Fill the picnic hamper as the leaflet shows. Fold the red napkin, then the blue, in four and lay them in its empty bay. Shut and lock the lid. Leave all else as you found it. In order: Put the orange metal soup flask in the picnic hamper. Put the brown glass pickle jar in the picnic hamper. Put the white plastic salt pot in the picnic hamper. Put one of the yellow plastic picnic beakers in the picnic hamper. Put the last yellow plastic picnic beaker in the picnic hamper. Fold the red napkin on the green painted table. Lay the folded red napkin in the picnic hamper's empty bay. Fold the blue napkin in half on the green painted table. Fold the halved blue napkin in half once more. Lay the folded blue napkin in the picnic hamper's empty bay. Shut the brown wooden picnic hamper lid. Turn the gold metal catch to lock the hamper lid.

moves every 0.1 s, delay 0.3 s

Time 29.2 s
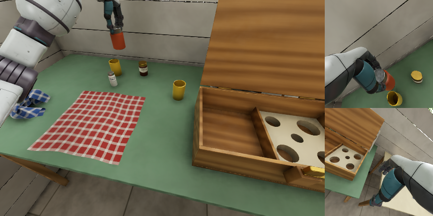C546 R662541241500600500534500594100t521498654i530618654m506618654e639540118 L444549437500600501472501404046t521482653i529415655m505416654e387554328

L533500455499505499500
L533500455498505500500e497504497
L533499455498506500500
L533499454499506500500
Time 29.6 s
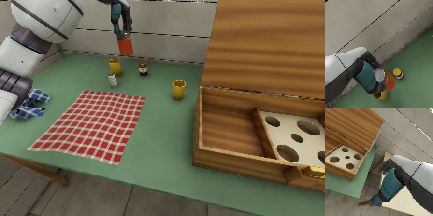C546 R662541241500600500534500594100t521498654i530618654m506618654e639540118 L457549417500600501465501406046t521482653i529415655m505416654e382559324

L533499454499505499500
L534499454498505499500
L534499455498505500500
L535500456499505500500
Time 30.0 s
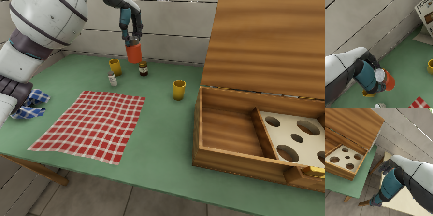C546 R662541241500600500534500594100t521498654i530618654m506618654e639540118 L471549398499600501458501409046t521482653i529415655m505416654e382561323

L537499457499505500500
L539499459499506500500e519499511
L540499461499506500500e514487511
L541499462499506500500e518486513
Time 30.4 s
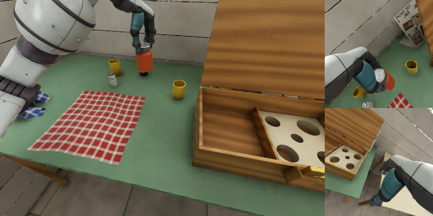C546 R662541241500600500534500594100t521498654i530618654m506618654e639540118 L486549379500600501451501413046t521482653i529415655m505416654e386563325

L543499464499505499500e522485514
L546499467499505499500e525483515
L546499469499506500500e533487516
L548499471499506500500e542495517
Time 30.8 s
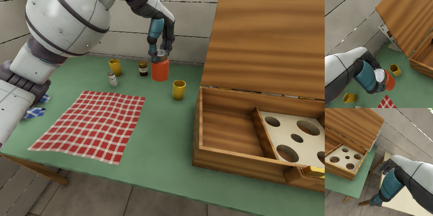C546 R662541241500600500534500594100t521498654i530618654m506618654e639540118 L502549362499600501444500417046t521482653i529415655m505416654e394560330

L550499473500506499500e540489515
L551498477500505499500e537480513
L550498479500505499500e543484511
L551499481500505500500e549492510
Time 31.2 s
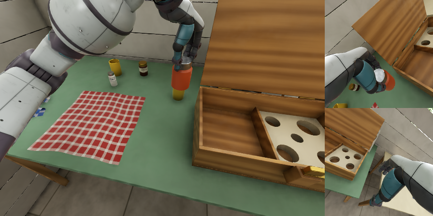C546 R662541241500600500534500594100t521498654i530618654m506618654e639540118 L522549348499600500437500422046t521482653i529415655m505416654e408555337

L553499483500505500500e549496509
L554499486500505499500e550495506
L554498487500506499500e549496503
L554498488500506499500e548495501
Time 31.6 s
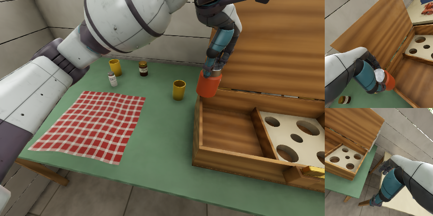C546 R662541241500600500534500594100t521498654i530618654m506618654e639540118 L544549339499600500432500427046t521482653i529415655m505416654e427549343

L554498489500505499500e548494499
L555500489500505499500e546492497
L555498489500505499500e541478496
L554499489501505499500e538477495
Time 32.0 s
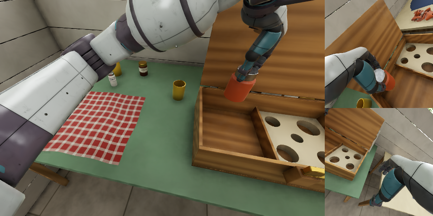C546 R662541241500600500534500594100t521498654i530618654m506618654e639540118 L567549333499600500426499433046t521482653i529415655m505416654e449546344

L553498489501505499500t502465493i500524493e542485492
L554499489500505499500e545493489
L555498490500505498500e545494487
L555499490500505498500e544491485
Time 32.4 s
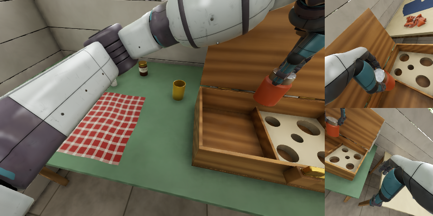C546 R662541241500600500534500594100t521498654i530618654m506618654e639540118 L591549329499600500421499438046t521482653i529415655m505416654e468539342

L554499489501505499500e537475485
L554499489501505499500e534459483
L552502490500505498500e529454482
L543513492500504498500e524461483
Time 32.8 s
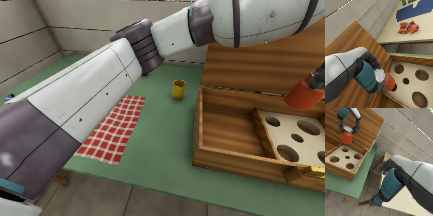C546 R662541241500600500534500594100t521498654i530618654m506618654e639540118 L614549324499600499417499445046t521483653i529416655m505417654e488535336

L531526495500503498500e514474488
L517534499e507492495
L506536501
L500523502
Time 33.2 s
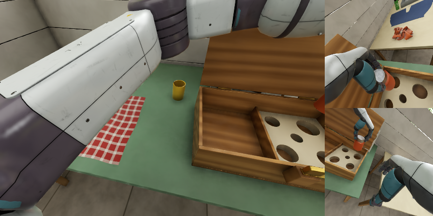C546 R662541241500600500534500594100t521498654i530618654m506618654e639540118 L636553319498600500413498451046t521483653i530416655m505417654e502518329

hold
L499498500
hold
hold
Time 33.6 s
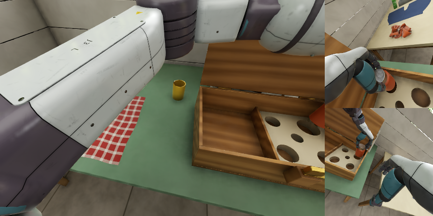C546 R662541241500600500534500594100t521498654i530618654m506618654e639540118 L641566318500600499412499452046t521483653i530416655m505417654e504519327

hold
L499500501
L499499501
L500499501
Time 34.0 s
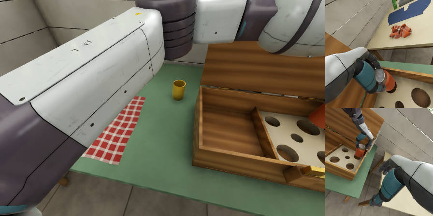C546 R662541241500600500534500594100t521498654i530618654m506618654e639540118 L641566319500600500412500452046t521483653i530416655m505417654e503519328

Lt504464493m501511497
hold
hold
L498508501
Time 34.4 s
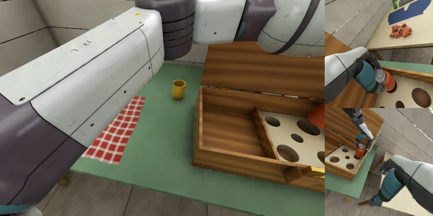C546 R662541241500600500534500594100t521498654i530618654m506618654e639540118 L641566319500600499412500452046t521483653i530416655m505417654e503519328

L497517502
L497520502
L498517501e498506502
L499515500
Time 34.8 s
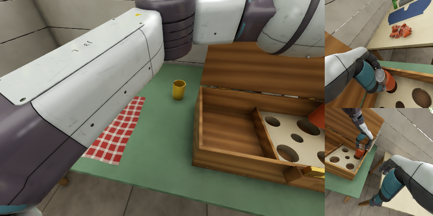C546 R662541241500600500534500594100t521498654i530618654m506618654e639540118 L640567319500600500412500452046t521482653i530415655m505416655e503520328

L500513499
L500512499
L500512499
L500512500
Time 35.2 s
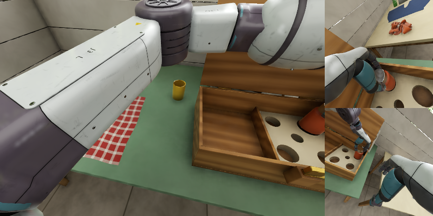C546 R662541241500600500534500594100t521498654i530618654m506618654e639540118 L640576320500600500412500452046t521482653i530415655m505416655e502524329

L500512500
L499507500
hold
hold
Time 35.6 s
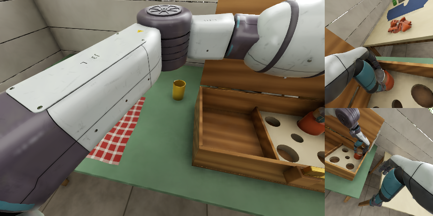C546 R662541241500600500534500594100t521498654i530618654m506618654e639540118 L640581320500600500412500452046t521482653i530415655m505416655e502527329

L500502500t503473495i500518495m501509497
L500501500t501491499i500506499m500503499
Lt500501500i500499500m500499500
L500500500
L499497500i500499500m500499500
L498493500t499500500m500498500e499492500
L497483499t500502500i500498500m500497500
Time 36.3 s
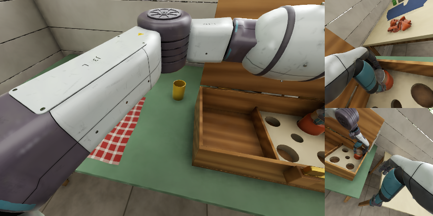C546 R662541241500600500534500594100t521498654i530618654m506618654e639540118 L640583320501600500412500452048t521484653i530415655m506416655e502528330

L497472498500499500500t500504499i500492499m500491499
L498459499500497500500t500505500i499485499m500486500
L499450500500495500500t500506500i500485499m500486500e501470495
Re500500500 L494448501500494501500t500506500i500489500m500489500e498466495
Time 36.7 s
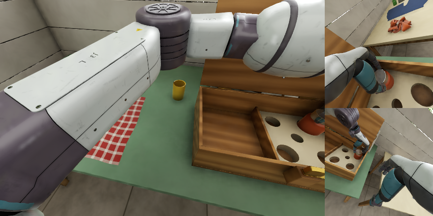C546 R662541241500600500534500594100t521498654i530618654m506618654e639540118 L639579319500600500412500452052t521485653i530412655m506413655e501526330

L486451501500494501500t501503500i500496500e490459496
L470463504500494500500t501500500e475456502
L456479506500493500500t500498500e462478512
L448490508500494500500t500497500e456496518
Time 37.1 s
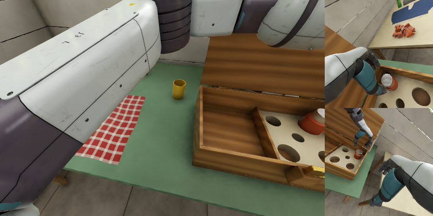C546 R662540241500600500534500594100t521498654i530618654m506618654e639540118 L637560319500600500416500446075t521492653i530396654m506398655e501514328

L446499508500494501500t500497500e454502518
L446501508499494501500e453498515
L447501506499495501500e454497512
L446500507500495501500e452496510
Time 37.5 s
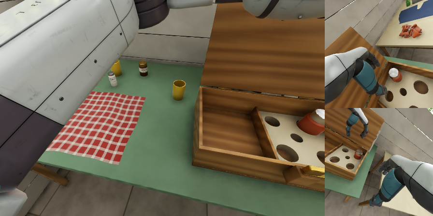C546 R662541241500600501534499594100t521498654i530618654m506618654e639540118 L621549322501600500421501439076t521492653i530395654m506395655e487504333

L446501507500495501500e452498508
L446501507499494501500e452499506
L446501508499494502500e452499504
L446501508499495502500e451500502
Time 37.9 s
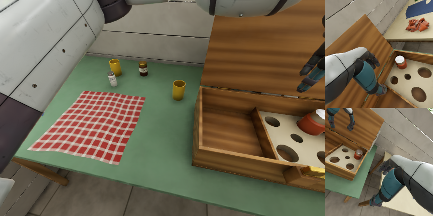C546 R662541241500600501534499594100t521498654i530618654m506618654e639540118 L598549324501600501426501432074t522490653i530395654m506395655e466503338

L446501508499495501500e450502500
L447501510500494501500e450505499
L448500513500494501500e450503496
L448501517499494501500e450503493
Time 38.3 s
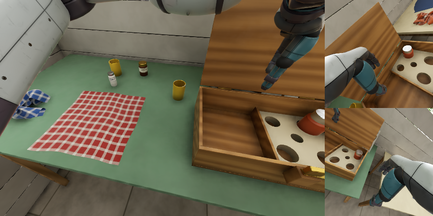C546 R662541241500600501534499594100t521498654i530618654m506618654e639540118 L575549327501600500432501427074t522490653i530395654m506395655e445502340

L449501519499494501500
L450501522500494501500
L452501525500494501500e454508488
L455500528499494501500e455505486
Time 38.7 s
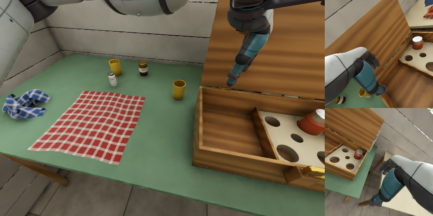C546 R662541241500600501534499594100t521498654i530618654m506618654e639540118 L553549333501600500439501421074t522490653i530395654m506395655e422504338

L457500530499494501500
L458500534500494501500
L460501536500494501500
L463500539500494501500e471507487
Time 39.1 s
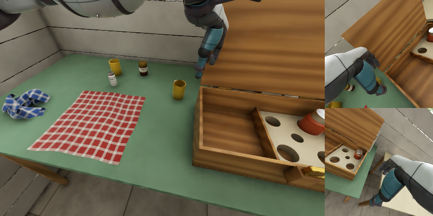C546 R662540241500600501534500594100t521498654i530618654m506618654e639540118 L532549343501600500446500416074t522490653i530395654m506395655e402507333

L465500541501494500500e476504487
L468500542501494500500
L470500544500494500500
L472500546500494500500
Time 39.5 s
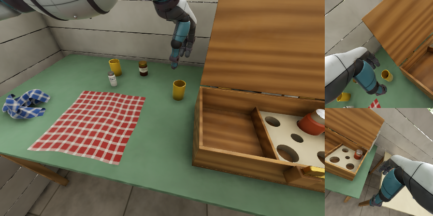C546 R662541241500600501534500594100t521498654i530618654m506618654e639540118 L515549359500600499454499411074t522490653i530395654m506395655e388512327

L473501547501494501500e493503496
L473501547501494501500
L474500546501495500500
L474501546501495500500
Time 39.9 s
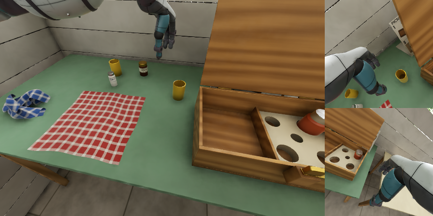C546 R662541241500600501534500594100t521498654i530618654m506618654e639540118 L502549377501600499462499408074t522490653i530395654m506395655e381516324

L474501547501494500500e501502501
L474501547501494500500e503500502
L475503546501494500500e504502503
L476510544501494500500e506505505
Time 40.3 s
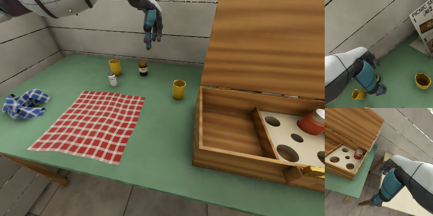C546 R662541241500600500534500594100t521498654i530618654m506618654e639540118 L490549398500600499469499405074t522490653i530395654m506395655e379517323

L478519541501494500500e505509505
L482528532501496500500e503511504
L488533522e499512501
L494538511
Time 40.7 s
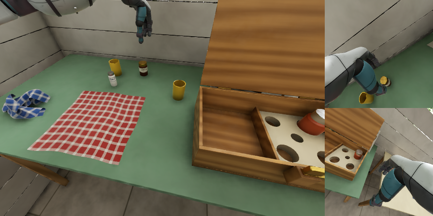C546 R662541241500600500534500594100t521498654i530618654m506618654e639540118 L479551417500600499478499403074t522490653i530395654m506395655e381518325

L497539505
L499540502
L500538501501499500500e498513500
L500524500
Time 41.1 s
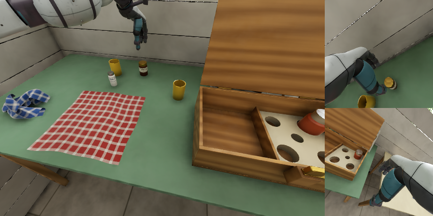C546 R662540241500600500534500594100t521498654i530618654m506618654e639540118 L473564428501600499481499402074t522490653i530395654m506395655e382523326

hold
L500499499
hold
hold
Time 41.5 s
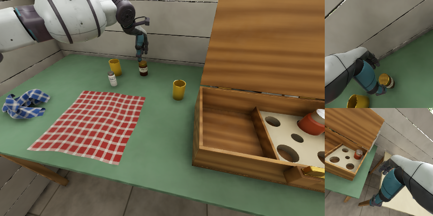C546 R662540241500600500534500594100t521498654i530618654m506618654e639540118 L473579428500600500482500402074t522490653i530395654m506395655e381529326

hold
hold
L501500499
hold
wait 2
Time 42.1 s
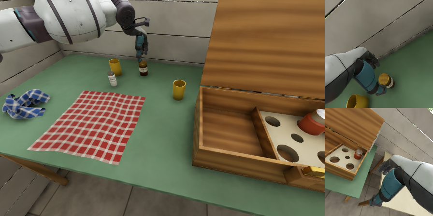C546 R662541241500600500534500594100t521498654i530618654m506618654e639540118 L473579428500600500482500402074t522490653i530395654m506395655e381529326

L501511500t500496500i500504500m500504500
L502523499t500495500i500506500m500505500
L502529499t500495500m500505500
L500526500t500496500i500505500m500505500
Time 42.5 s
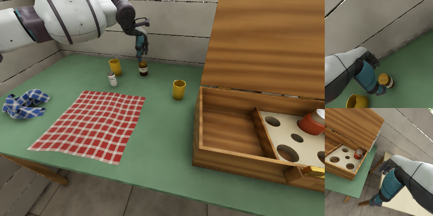C546 R662541241500600500534500594100t521498654i530618654m506618654e639540118 L473579428500600500482500402074t522490653i530395654m506395655e381529326

L500515500t500496500i500505500m500505500e500503500
Lt499496500i500505500m500505500
L500499500t499496500i500505500m500505500
Lt500496500i500504500m500505500
